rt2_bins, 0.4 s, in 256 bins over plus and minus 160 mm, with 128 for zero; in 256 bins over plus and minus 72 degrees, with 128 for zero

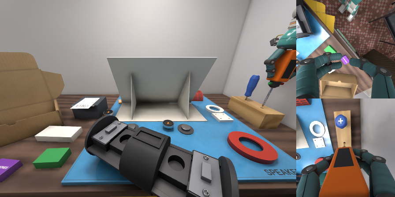R 501 -569 1014, -2 0 -100, -22 -97 1, 35, tips 0 -29 145, 12 23 146, -12 24 146. L 336 252 998, 1 -1 -100, -63 77 -1, 15, tips 0 17 129, 12 -15 131, -12 -15 131. Base. Head -9 23. Camera 200 -15 1077, 91 -15 -39, -16 -99 0

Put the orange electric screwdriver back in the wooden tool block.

0 128 128 120 128 128 128 214 128 128 128 128 128 128 128 128 128 128 128 128 128 128 128 225 128 128 128 128 128 128 128 128 128 128 128 128 128 128
